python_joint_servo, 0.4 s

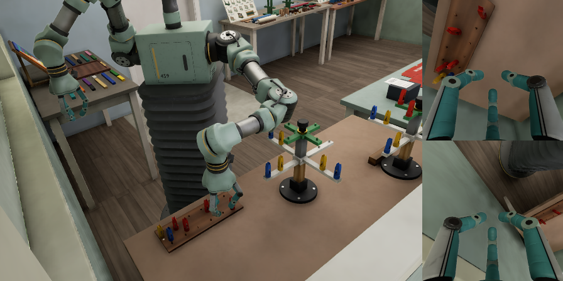R joints 151 -17 145 126 28 54 39, 369 -299 364, 0 0 -100, 37 93 0, 26, tips 0 -21 146, 18 10 146, -19 10 147. L joints 71 36 -71 81 -145 117 108, 568 243 160, -1 -1 -100, -27 96 0, 38, tips 0 27 146, 23 -14 147, -23 -13 146. Torso joints 414. Base. Camera 1203 400 829, -81 -21 -55, -18 98 -10
right.servo_j([2.641, -0.296, 2.534, 2.194, 0.493, 0.937, 0.686])
right.gripper.move(0.026)
right.move_thumb(0.000, -0.021, 0.146)
right.move_index(0.018, 0.010, 0.146)
right.move_middle(-0.019, 0.010, 0.147)
left.servo_j([1.235, 0.622, -1.234, 1.408, -2.533, 2.035, 1.888])
left.gripper.move(0.038)
left.move_thumb(0.000, 0.027, 0.146)
left.move_index(0.023, -0.014, 0.147)
left.move_middle(-0.023, -0.013, 0.146)
torso.move(0.414)
base.move(0.000, 0.000, 0.000)

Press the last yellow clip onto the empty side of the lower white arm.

right.servo_j([2.640, -0.295, 2.534, 2.195, 0.494, 0.936, 0.685])
left.servo_j([1.235, 0.383, -1.327, 1.314, -2.544, 1.949, 2.413])
left.move_thumb(0.000, 0.026, 0.146)
left.move_index(0.023, -0.013, 0.147)
